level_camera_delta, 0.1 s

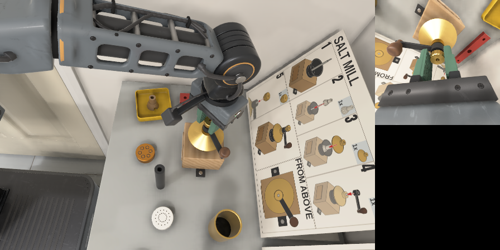R 85 450 267, 0 100 0, -67 0 74, 25. Camera 1380, 7 87 49, 100 -8 0

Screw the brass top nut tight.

R500500500500499500510
